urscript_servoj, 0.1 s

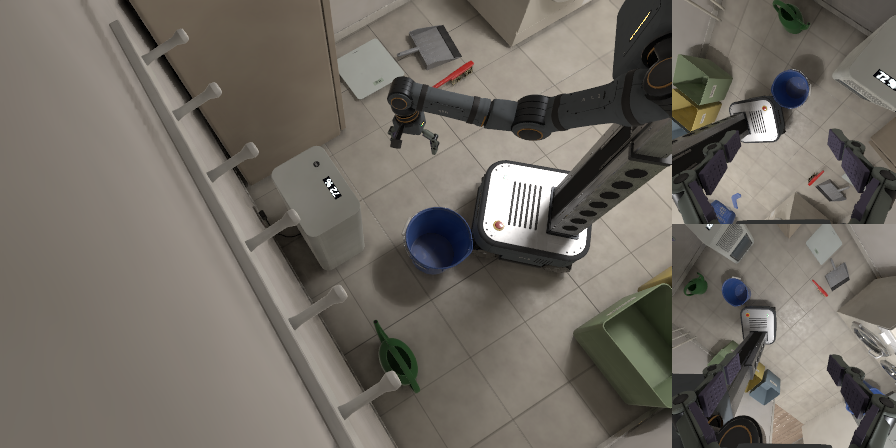R joints 25 146 121 150 -89 17, 307 -304 1434, 0 0 -100, 0 -100 0, 106. L joints 37 -5 56 -11 -108 81, 541 200 958, -25 13 -96, 95 -16 -27, 106. Torso joints 886. Camera 506 871 2213, 16 -29 -94, -97 -24 -9
servoj([0.4442, 2.5541, 2.1154, 2.6176, -1.5485, 0.2912]) # right
rq_move(0) # right
servoj([0.6513, -0.0919, 0.9714, -0.1979, -1.8858, 1.4194]) # left
rq_move(0) # left
set_torso([0.886])

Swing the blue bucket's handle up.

servoj([0.4409, 2.5495, 2.1215, 2.6126, -1.5414, 0.2964]) # right
servoj([0.6531, -0.0923, 0.9594, -0.1975, -1.8757, 1.4219]) # left
